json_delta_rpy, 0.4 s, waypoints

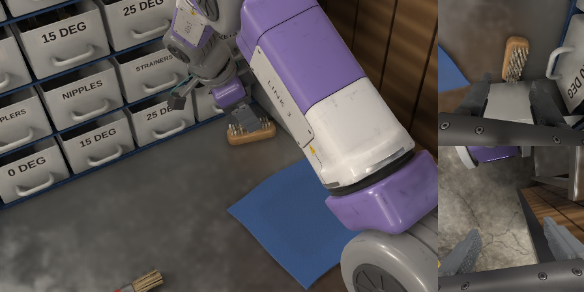R 357 70 210, 0 0 -100, 0 100 0, 94. L 133 662 75, 42 0 -91, 26 96 13, 58. Camera -236 20 729, 30 64 -71, 87 -49 -7

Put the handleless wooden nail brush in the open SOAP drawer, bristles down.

{"right": {"position": {"x": -0.1, "y": -0.3, "z": 0.0}}, "left": {"position": {"x": 13.5, "y": 4.1, "z": -45.7}, "rotation": {"roll": 0.3, "pitch": 0.2, "yaw": 0.0}}}
